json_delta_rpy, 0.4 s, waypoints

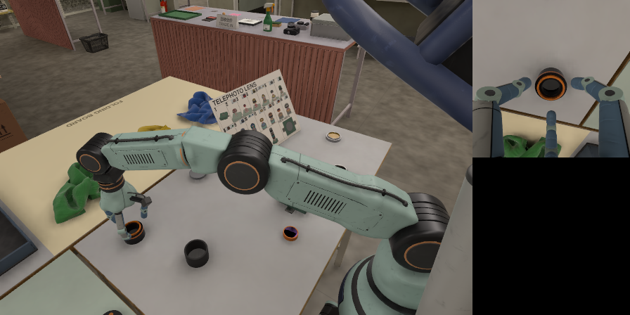R 618 277 61, 0 0 -100, 21 98 0, 73, tips 0 -44 146, 38 22 146, -38 22 146. Base. Camera 38 500 701, 49 -62 -62, -80 -60 -4

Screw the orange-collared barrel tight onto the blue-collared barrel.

{"arm": {"position": {"x": 0.4, "y": -1.1, "z": -37.1}, "rotation": {"roll": 0.0, "pitch": 0.0, "yaw": -0.1}, "thumb": {"thumb_x": 0.0, "thumb_y": 0.2, "thumb_z": 0.0}, "index": {"index_x": -0.1, "index_y": -0.1, "index_z": 0.0}, "middle": {"middle_x": -0.2, "middle_y": 0.2, "middle_z": 0.0}}}
